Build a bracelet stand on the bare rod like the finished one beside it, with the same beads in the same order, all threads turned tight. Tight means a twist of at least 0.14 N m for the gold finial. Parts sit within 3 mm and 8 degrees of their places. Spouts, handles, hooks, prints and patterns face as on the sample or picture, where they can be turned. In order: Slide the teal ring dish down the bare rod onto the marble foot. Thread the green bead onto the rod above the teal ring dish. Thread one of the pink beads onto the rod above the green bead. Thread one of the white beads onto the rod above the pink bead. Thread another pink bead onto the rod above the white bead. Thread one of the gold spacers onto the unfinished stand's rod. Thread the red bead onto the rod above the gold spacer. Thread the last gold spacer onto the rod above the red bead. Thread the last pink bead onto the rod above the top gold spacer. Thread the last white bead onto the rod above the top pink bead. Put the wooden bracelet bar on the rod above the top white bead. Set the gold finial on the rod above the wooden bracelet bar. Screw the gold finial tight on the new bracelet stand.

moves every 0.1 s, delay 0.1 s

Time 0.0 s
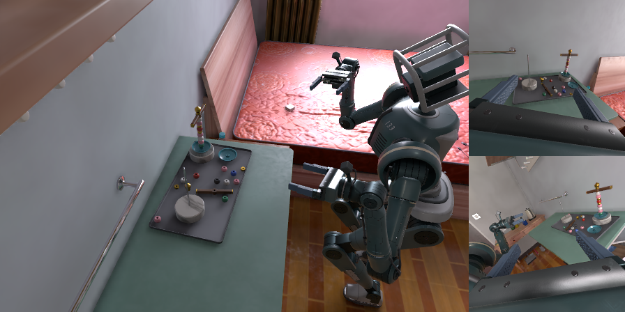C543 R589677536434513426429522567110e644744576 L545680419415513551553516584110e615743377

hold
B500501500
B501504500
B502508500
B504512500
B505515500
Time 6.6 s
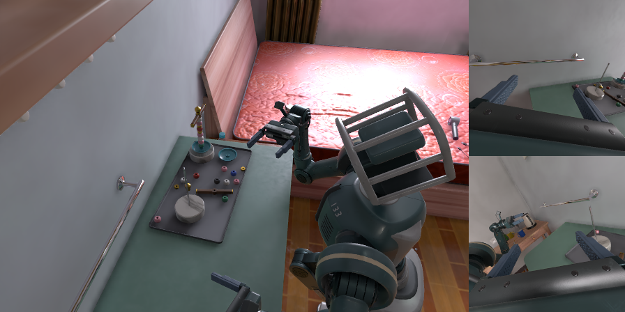C543 R519677444434513426429522567110e574744485 L475680328415514551552516584110e546743287

B500502500
hold
hold
hold
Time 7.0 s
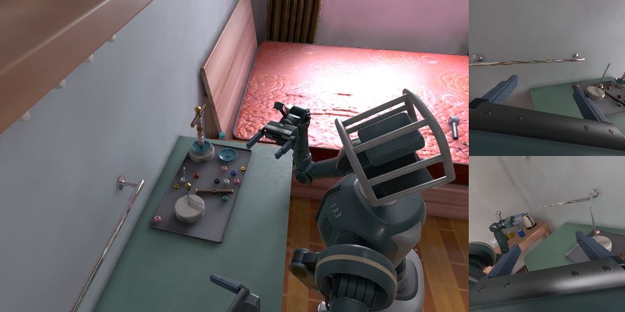C543 R519677444434513426429522567110e574744485 L475680327415513551552516584110e546743286

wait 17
R500498500 L500498500
R500492500e500492500 L500492500e500492500
R500485500e501484500 L500485500e501484501
R500478500e500478500 L500477500e500477500
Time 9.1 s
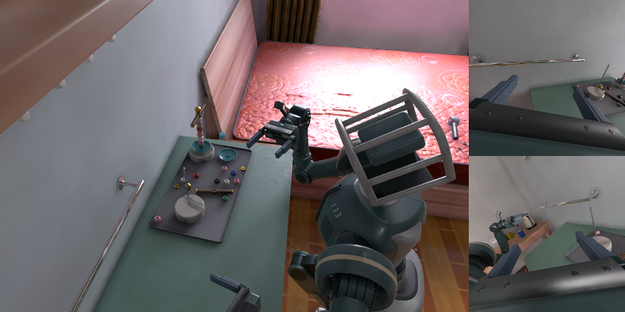C543 R519676444434513426429522567110e573743485 L475679327415514551552516584110e545742285

R500473500e497474502 L500473500e497473497
R500473500e497474502 L500473500e497474497
R500476500e499476501 L500476500e498476499
R500478500e500478500 L500478500e500478500
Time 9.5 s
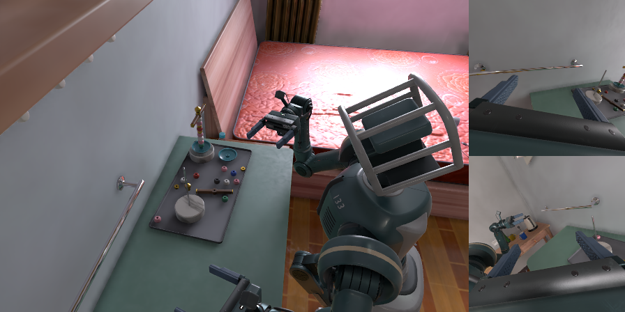C543 R519665444434513426429522567110e572733486 L475668327415514551552516584110e545731285

R500479500e500479500 L500479500e501479501
R500479500e500479500 L500479500e500479500
R500480500e501480499 L500480500e501480501
R500485500e504484496 L500485500e504484504
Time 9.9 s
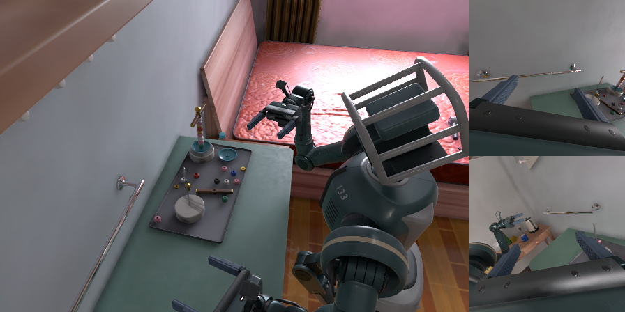C543 R519656444434513426429522567110e572724486 L475659327415513551552516584110e545722285

R500493500e505492496 L500493500e505492505
hold
hold
R500499500
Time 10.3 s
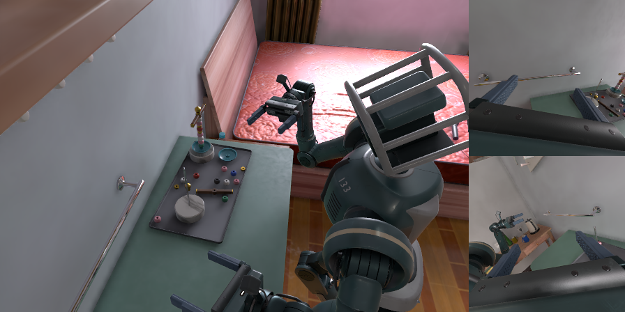C543 R519653444434513426429522567110e574719484 L475655327415513551552516584110e546718286

hold
hold
B502504500
B507512500
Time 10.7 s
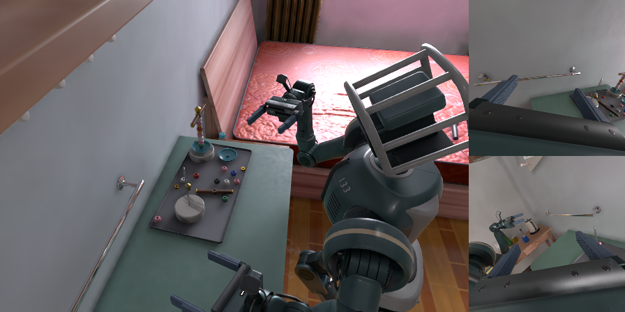C543 R519653444434513426429522567110e574719485 L475655327415513551552516584110e546718286

B512521500
B515527500
B516530500
B515528500
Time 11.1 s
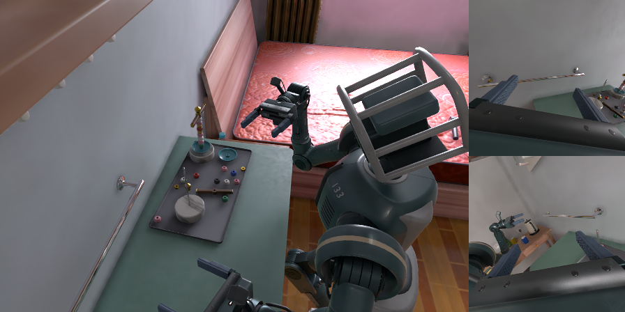C543 R513653438434513426429522567110e567719479 L468655322415513550552516584110e539718280

B512522500
B507513500
hold
hold
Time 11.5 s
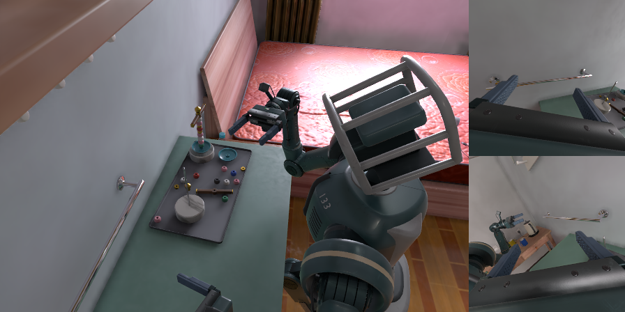C543 R504653431434513426429522567110e559719472 L460656315415514551552516584110e531718273

hold
hold
hold
hold
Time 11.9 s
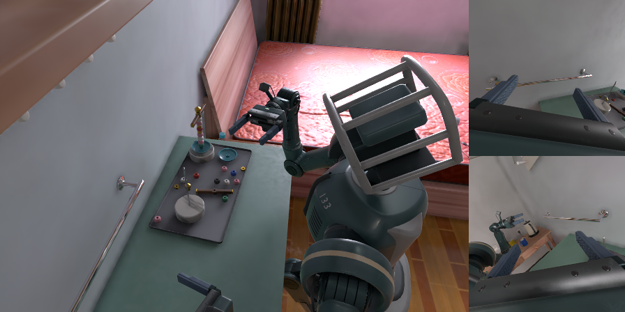C543 R505652431434513426429522567110e559719472 L460655315415513551552516584110e531718273

R499507507501501499490
R497515515503501498500
R495525526505502497500
R493532534506503496500
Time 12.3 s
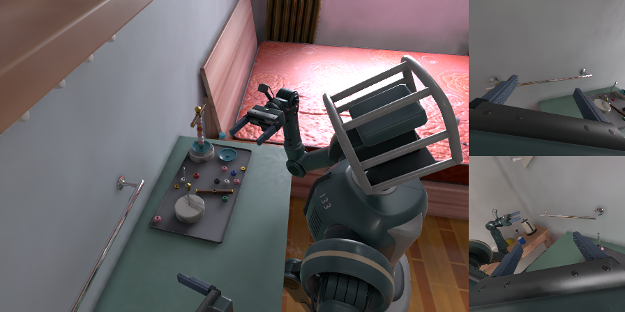C543 R504656436434516427430522568100e561720473 L460655315415513551552516584110e531718273

R493537538507503496500
R493538539508503496500e522507503
R493539539508503495500e519505503
R492538540508503495500
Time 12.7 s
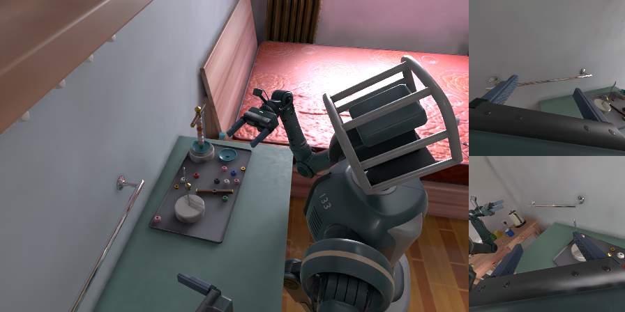C543 R501672451432526432434518573100e571724474 L460655315415513551552516584110e531718273

R492538540508503495500
R493538540508504496500
R493538540508504496500
R493537540508503496500
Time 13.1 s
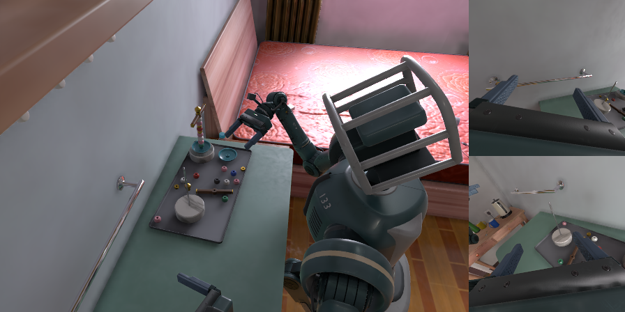C543 R498688468431538438439514578100e579724477 L460655315415513551552516584110e531718273

R493537540507503495500e507497506
R493538539507504495500e505497505
R492537539508504496500e504496506
R492537540508503496500e504494508
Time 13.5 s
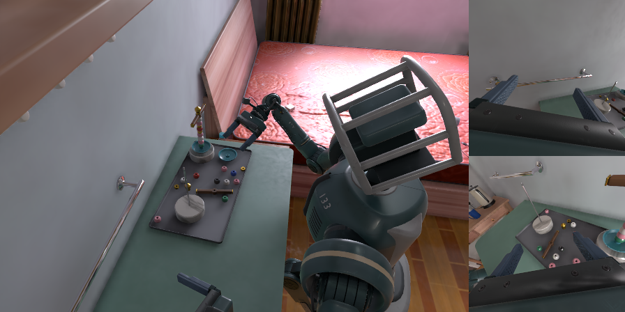C543 R495704485431548446443510582100e583723479 L460655315415513551552516584110e531718273

R493537541508503495500e501493508
R493538540507504495500
R493537539507504496500
R493535538507503496500
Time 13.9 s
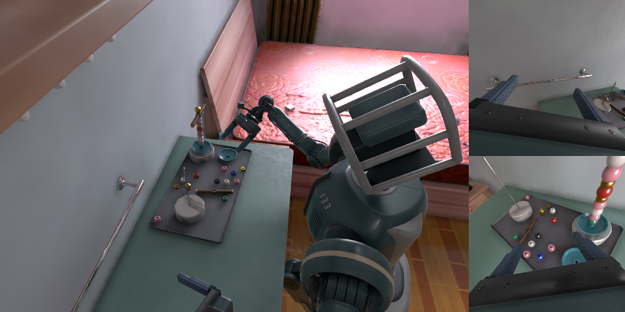C543 R493720502432558455447505585100e583720482 L460655315415513551552516584110e531718273

R495528531506503497500
R496519521505502498500
R498510510
hold
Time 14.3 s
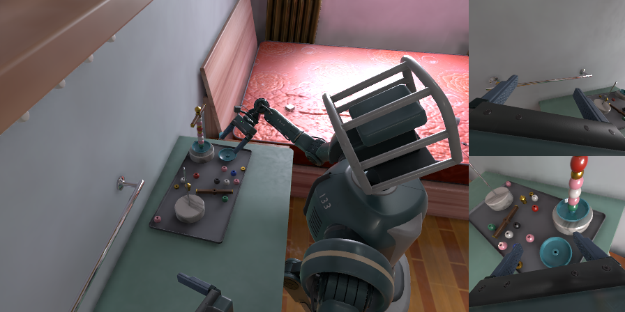C543 R491730513434564461450500586100e582717485 L460655315415513551552516584110e531718273

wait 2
R500500500
R500501500
R499508501
R497516502
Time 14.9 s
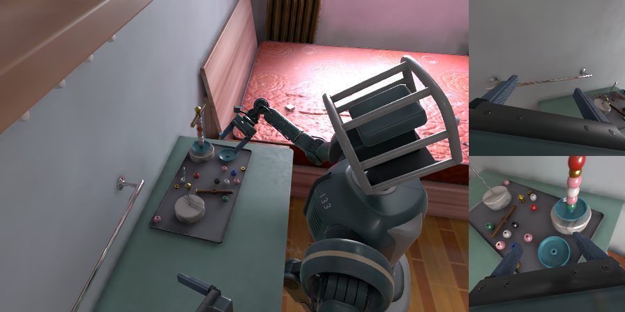C543 R491731513433564462450500587100e582717486 L460655315415513551552516584110e531718273

R497522502500501500500
R497524502e496505494
R498523502e495504494
R498519502e496503496
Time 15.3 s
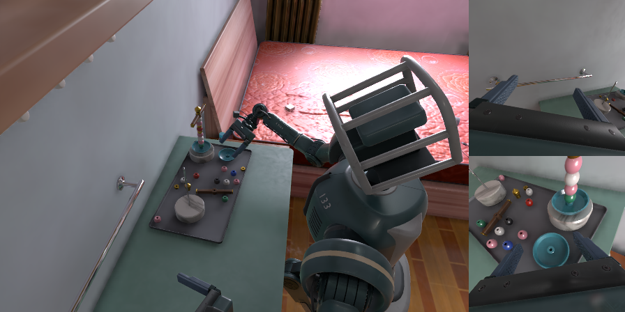C543 R490739514433564462451500587100e581718484 L460655315415513551552516584110e531718273

R499515501
R500513499
R500508499
hold
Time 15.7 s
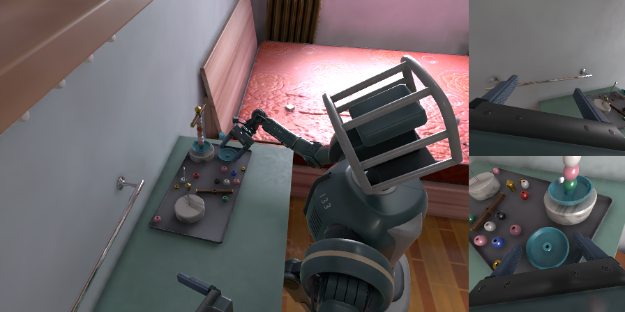C543 R489746515433564462451500587100e580719483 L460655315415513551552516584110e531718273

hold
R500500501500500499460
R500500501500500499460
R500500500500500500460
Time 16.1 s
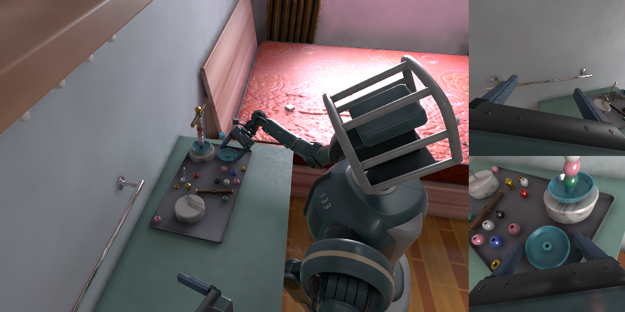C543 R489747515433564462451500587099e580719482 L460655315415513551552516584110e531718273

R500500500500500500460
R500500500500500500460
R500500500500500500490
R500500500500500500490
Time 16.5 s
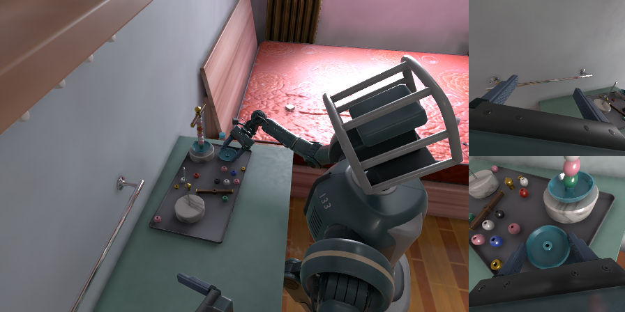C543 R489747515434565462451500587081e580719483 L460655315415513551552516584110e531718273

R500500500500500500490
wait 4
R500490500
R500480499
R498470492
R495466482
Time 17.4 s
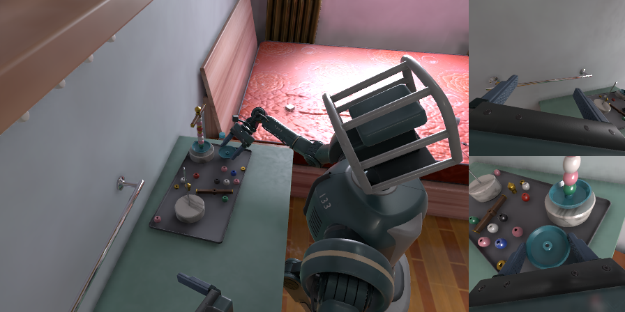C543 R489741514434565463451500587081e580719483 L460655315415513551552516584110e531718273

R493464472e499504495
R491465464e497507492
R490466460e495506492
R490466459e493504494
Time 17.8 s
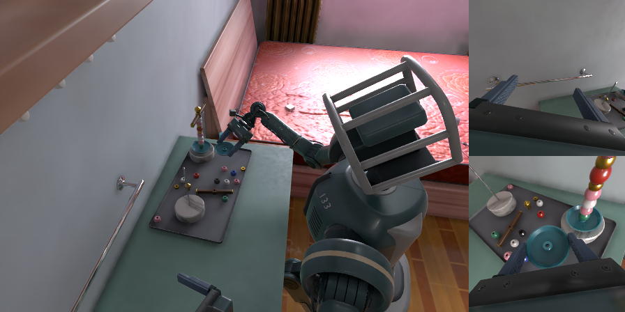C543 R486727502434565463451500587081e580720482 L460655315415513551552516584110e531718273

R489466459499500501500e490502494
R489466459e486500495
R489466460e483498496
R490466460500501500500e480496496
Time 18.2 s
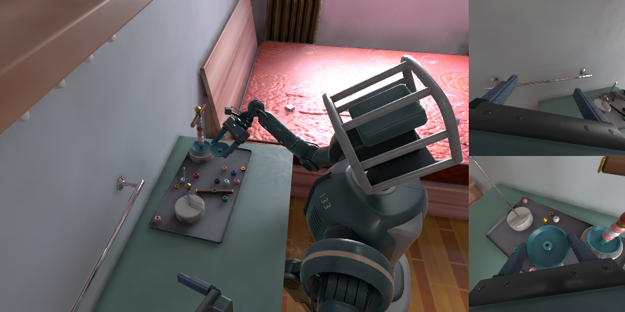C543 R481712485433564463451500587081e576721480 L460655315415513551552516584110e531718273

R490466459e477495495
R489465459e474492495
R489466460e471490495
R490466460e469488493
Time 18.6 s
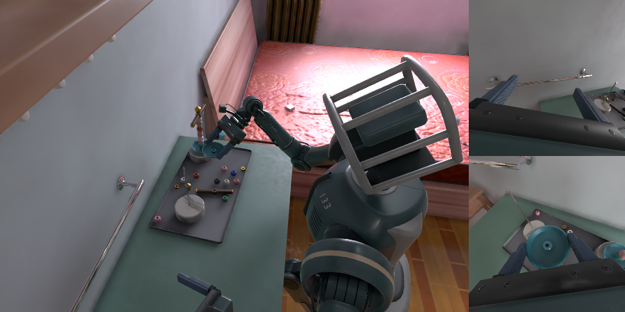C543 R477700470433565464452500588081e566718478 L460655315415513551552516584110e531718273

R490466460e469486494
R490468461e474480501
R490480469e483485502
R492493478499500501500
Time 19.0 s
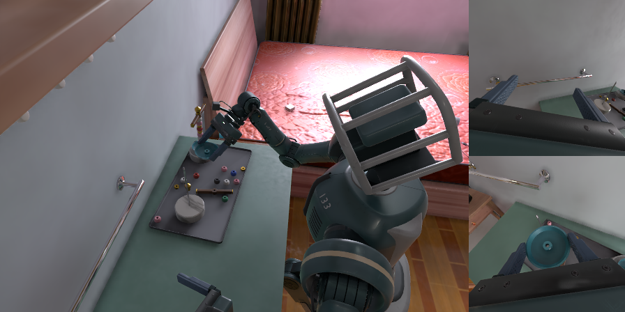C543 R472685452433565464452500588081e554712477 L460655315415513551552516584110e531718273

R495500489
hold
R500500500
hold
R499500499
R494501496
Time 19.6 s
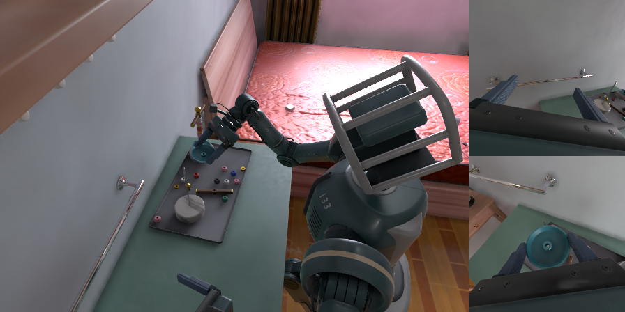C543 R470684448433564463452500588081e551711476 L460655315415513551552516584110e531718273

R487502493
R481502490
R478502489
R478502488
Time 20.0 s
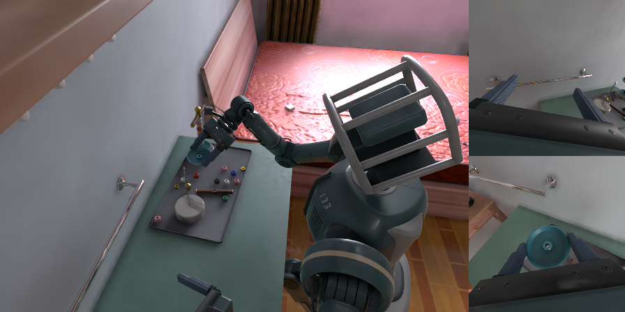C543 R466685445433564463452500588081e549710474 L460655315415513551552516584110e531718273

R478502488500500500500
R480501489
R483502491
R491501495
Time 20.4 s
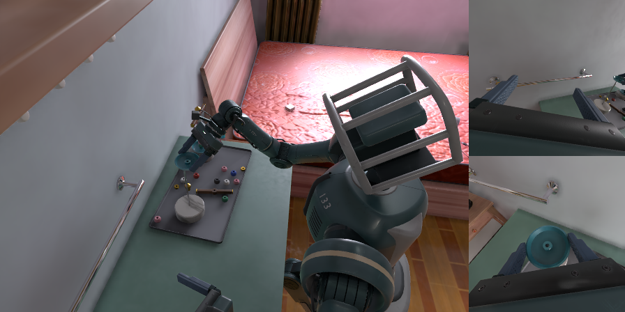C543 R456686440433565463452500588081e543707471 L460655315415513551552516584110e531718273

R497500498
R500499500
hold
hold
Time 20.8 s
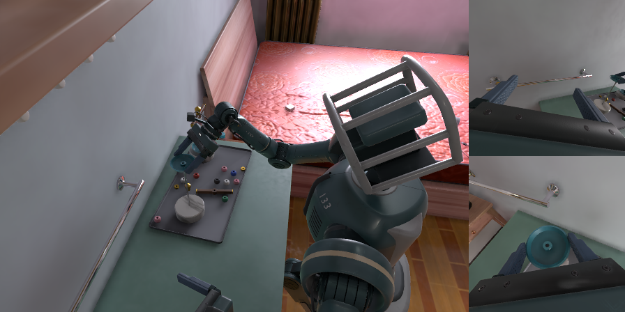C543 R454686439433564463452500588081e542706470 L460655315415513551552516584110e531718273

R500501500
R500502500
R500504500
R500505500
R500505500
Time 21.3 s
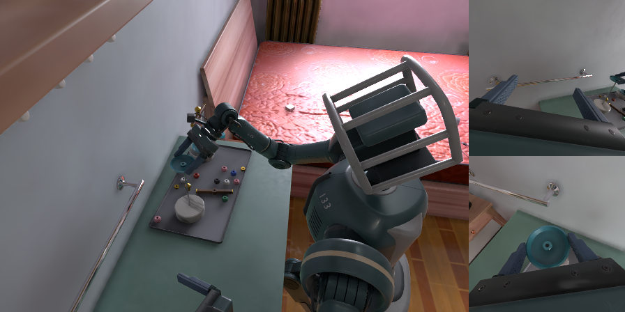C543 R454687439433564463452500588081e542707470 L460655315415513551552516584110e531718273

R501505500
R501507501
R500508501
R500505501
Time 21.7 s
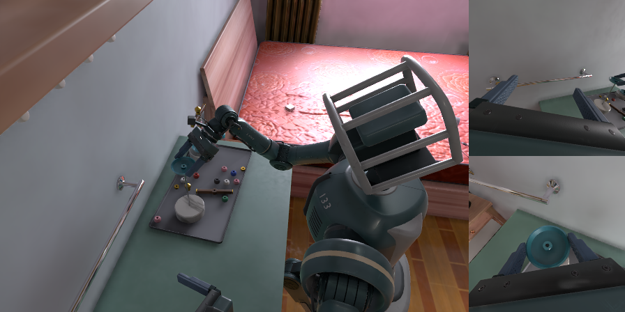C543 R454689439433564463452500588081e543708470 L460655315415513551552516584110e531718273

R500504501
R500503501
hold
R500500501
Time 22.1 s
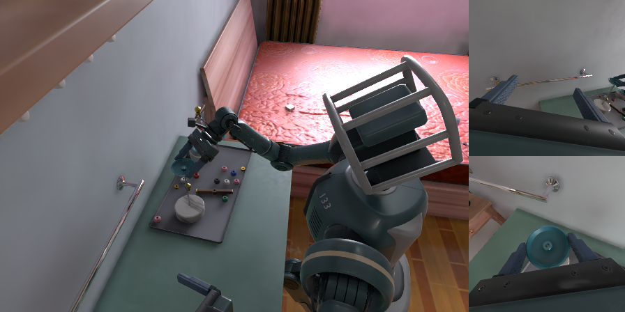C543 R454691439433564463452500588081e544709470 L460655315415513551552516584110e531718273

hold
R500501501
R500510501
R500521501
R500534501
R500542500
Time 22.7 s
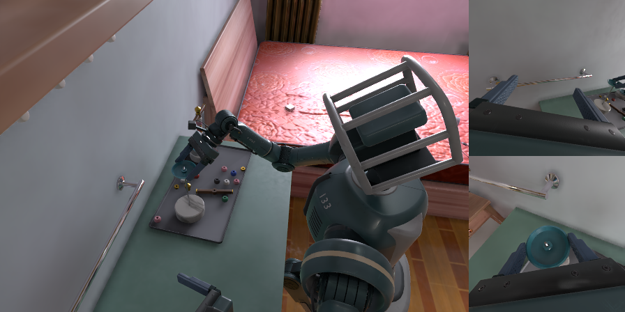C543 R454695439433564463452500588081e546711470 L460655315415513551552516584110e531718273

R500547500e521522493
R500547501e520521492
R500547501e520518493
R500547501500500500500e519516494
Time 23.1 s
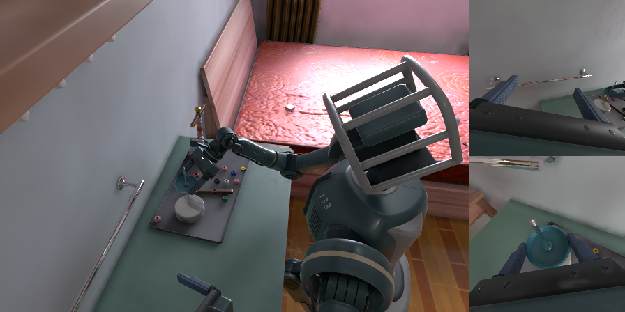C543 R454714439433564463452500588081e554720467 L460655315415513551552516584110e531718273

R500544501e517513493
R500540500
R500528500
R500518500500500500516
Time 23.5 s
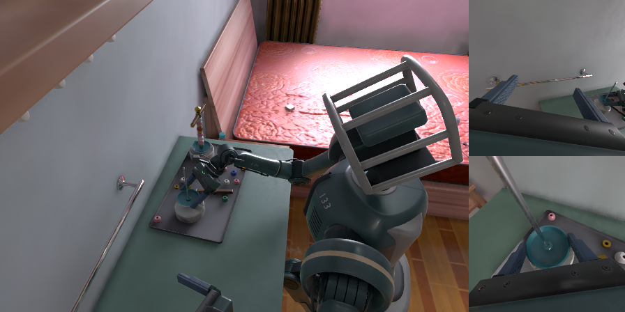C543 R454732439433564463452500588081e561725464 L460655315415513551552516584110e531718273

R500508500
R500503500
hold
hold
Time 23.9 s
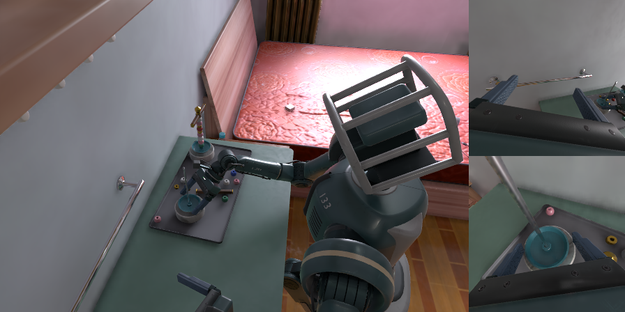C543 R454737439433564463452500588097e563726464 L460655315415513551552516584110e531718273

hold
R507494503
R514487507500499500460
R522485511500495500460
R525488512500491500460
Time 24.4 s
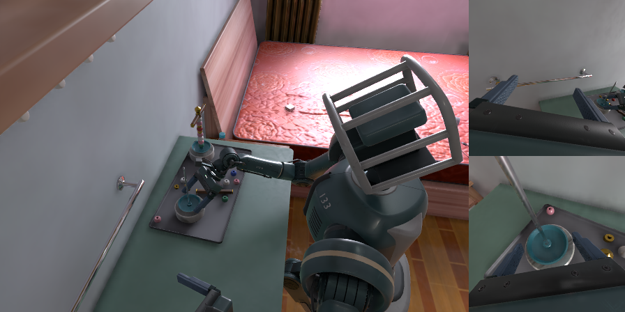C543 R457734440433564463451500587095e564726466 L460655315415513551552516584110e531718273

R524495511500486500460
R522502507500482500465
R520506506500481500500e506495511
R520506506500481500500
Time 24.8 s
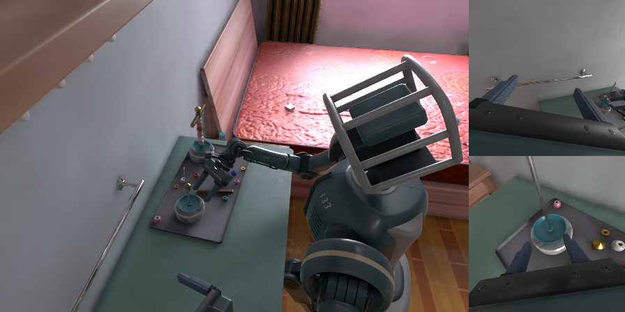C543 R467731444441564451436500577059e570724473 L460655315415513551552516584110e531718273

R520506506500481500500
R520505507501481500500
R520506506501481500500
R520506506500481500500
